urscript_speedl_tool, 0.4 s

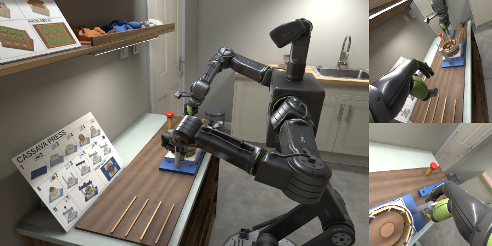R 27 531 1224, 0 100 -2, -32 2 95, 15, tips 17 28 124, 24 57 124, 6 60 125, -10 43 56, -22 42 51. L -21 462 779, -8 97 25, 32 26 -91, 35, tips 15 -22 124, 24 -72 125, 6 -72 125, -10 -40 66, -21 -39 60. Base. Camera 699, 0 40 91, 100 0 0

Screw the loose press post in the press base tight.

speedl(in_tool([-0.004, 0.001, 0.000, -0.01, 0.01, 0.00]), a=5) # right
rq_move(190) # right
set_thumb([0.005, -0.066, 0.018]) # right
set_index([0.009, 0.040, 0.010]) # right
set_middle([0.001, 0.045, 0.015]) # right
set_ring([0.000, 0.000, 0.000]) # right
set_little([0.000, 0.000, 0.000]) # right
speedl(in_tool([0.001, -0.001, 0.000, 0.00, 0.00, 0.00]), a=5) # left
rq_move(160) # left
set_thumb([0.000, 0.000, 0.000]) # left
set_index([0.000, 0.000, 0.000]) # left
set_middle([0.000, 0.000, 0.000]) # left
set_ring([0.000, 0.000, 0.000]) # left
set_little([0.000, 0.000, 0.000]) # left
set_base([0.000, 0.000, 0.000])
